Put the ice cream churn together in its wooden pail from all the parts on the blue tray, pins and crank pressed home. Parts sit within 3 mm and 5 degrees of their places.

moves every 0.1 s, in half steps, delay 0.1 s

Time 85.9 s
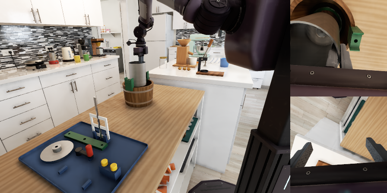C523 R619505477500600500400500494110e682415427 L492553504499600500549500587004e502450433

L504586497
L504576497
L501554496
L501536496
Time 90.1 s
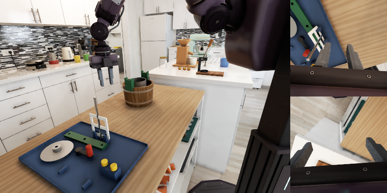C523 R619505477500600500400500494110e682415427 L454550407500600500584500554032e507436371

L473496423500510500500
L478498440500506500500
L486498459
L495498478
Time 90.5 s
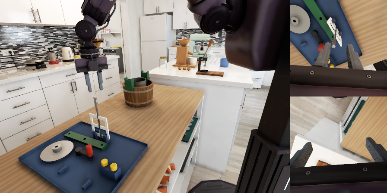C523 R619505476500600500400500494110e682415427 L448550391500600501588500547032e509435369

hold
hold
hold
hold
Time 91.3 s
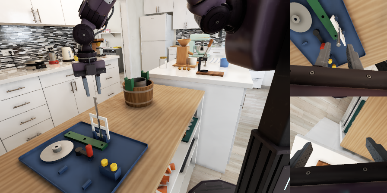C523 R619505477500600500400500494110e682415427 L447554388500600501588500547032e507437369

L502544498
L504542497500500500468
L504536497
L504530497
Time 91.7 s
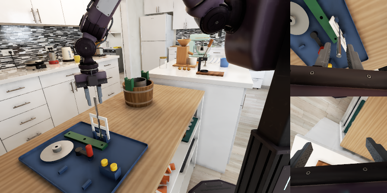C523 R619505477500600500400500494110e682415427 L447564388500600500588500547032e503442370

L502516498
hold
hold
hold
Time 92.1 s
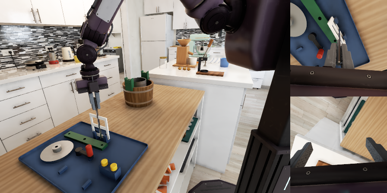C523 R619505477500600500400500494110e682415427 L447568388500600500588500547008e501445370

hold
L502478498
L502458500e517482492
L504446501
L507444507500498502500
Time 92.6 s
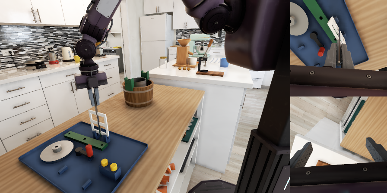C523 R618505477500600500400500494110e682415427 L447563388500600500588500547008e503443369

L516442530500490500500
L523442553500480500500
L527444565500472500500
L527444569500468500500
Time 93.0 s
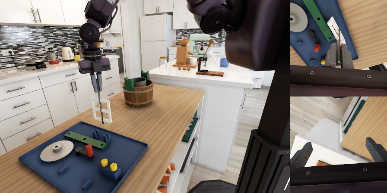C523 R619505477500600500400500494110e682415427 L450550397499600499583501556008e508437369

L530446571502464500500
L530448571502464500500e494514487
L530450571500464498500e479534481
L530450571500464500500e475526497
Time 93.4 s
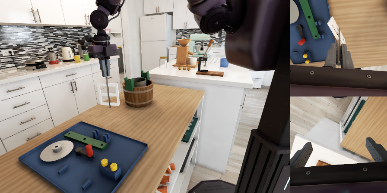C523 R619505477500600500400500494110e682415427 L456539413499600500564501576008e510435368

L530452573500464500500
L530454575500466500500
L531458577500466500500
L532458574502464500500e488494544
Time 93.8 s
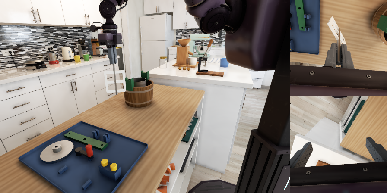C523 R619505477500600500400500494110e682415427 L462528430499600499541501591008e506439370

L532460574502464500500
L532462574500464500500
L533468576500464500500e496484563
L531470581502466500500e503480566
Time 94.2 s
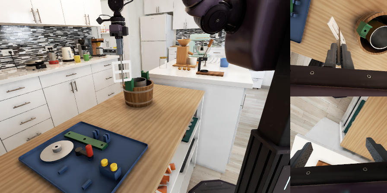C523 R619505476500600500400500494110e682415427 L469520447500600499514501599008e503438379

L535474582502466500500
L535478580500464500500
L533484580500464500500
L533492582502466500500
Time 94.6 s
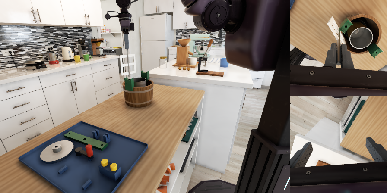C523 R619505477500600500400500494110e682415427 L476515466500600499487501599008e503435394

L533504580502466500500
L533514578502466500500
L532528570502470500500
L526540559500476500500
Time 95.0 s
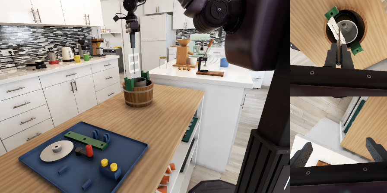C523 R619505477500600500400500494110e682415427 L482518484500600499462501593008e503436410

L517540538500486500500
L511532521502494502500
L505516505
hold
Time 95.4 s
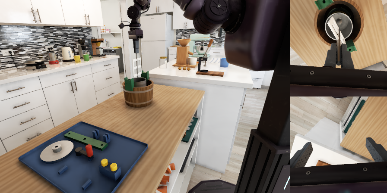C523 R619505477500600500400500494110e682415427 L485526492500600499454501589008e503440419

hold
L504496497
hold
hold
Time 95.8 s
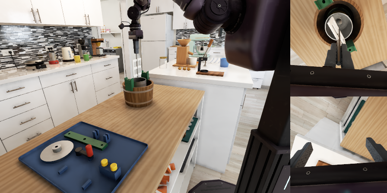C523 R619505476500600500400500494110e682415427 L485526492500600500454500589008e502440419

L504508497502500498500
L506520497504502497500
L504530497
L504538497
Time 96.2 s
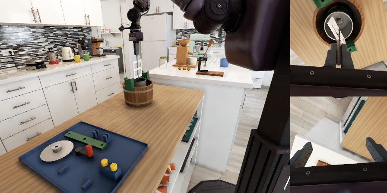C523 R619505477500600500400500494110e682415427 L486530492501600501455500589008e501442418

L504552497
L502564498
L502578498
L504586497
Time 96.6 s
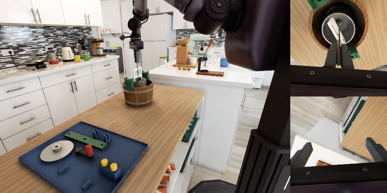C523 R619505477500600500400500494110e682415427 L486543492501600501454500589008e498446420

L504580497
L502564498
L502546498
L503530496
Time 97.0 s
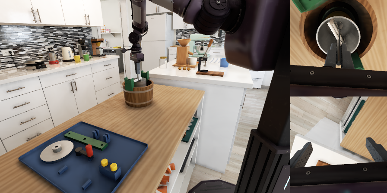C523 R619505477500600500400500494110e682415427 L486560492501600501454500589008e496454424

L503522496
L504518497
L502510498
hold
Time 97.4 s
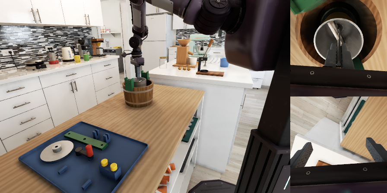C523 R619505476500600500400500494110e682415427 L486565492501600501454500589008e495456426

hold
hold
L504498497502500500510
L504498497502500500505
hold
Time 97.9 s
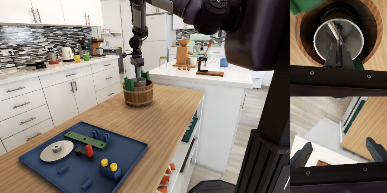C523 R619505477500600500400500494110e682415427 L486565492500600501455500589008e495457426

hold
L502494498500500498538
L502474498
L501450496
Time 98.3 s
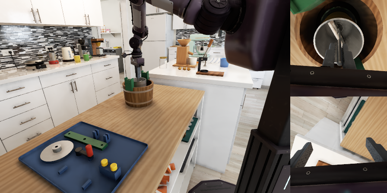C523 R619505477500600500400500494110e682415427 L486565492501600501455500589013e495457426

L496430486
L486422472500502500500
L466444444500506500500
L451474420500510500500
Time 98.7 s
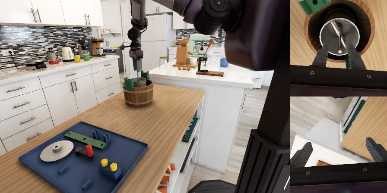C523 R619505477500600500400500494110e682415427 L484551489501600501455499589046e495451419

L443492409500512500500e482502430
L443498409500514500500e491498435
L443500409498514502500
L445500408498514502500
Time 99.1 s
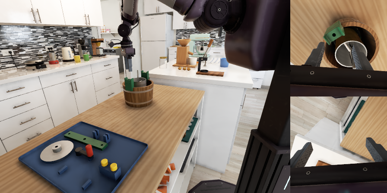C523 R618505476500600500400500494110e682415427 L472548471502600502463499593056e492451402

L447500408498514502500
L445502408498514500500
L443504409500514500500
L443506409500514500500
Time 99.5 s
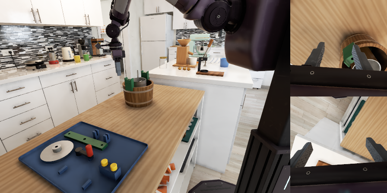C523 R619505477500600500400500494110e682415427 L460549452501600501474500596056e493448390

L445508408500514502500
L443508409500514502500
L444508411498514500500
L446508410498514500500
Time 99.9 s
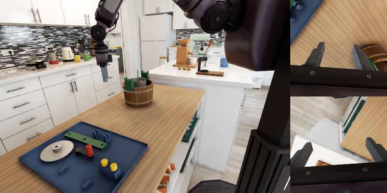C523 R619505477500600500400500494110e682415427 L447551432501600501484499599056e496445384

L446510410500514502500
L446510410500514502500
L445512408500514502500
L443512409500514502500
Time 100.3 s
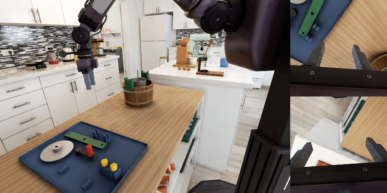C523 R619505477500600500400500494110e682415427 L434554412501600501495499600056e496446382

L446512410500514500500
L446512412500514500500
L446514412500514502500
L446512412500512502500
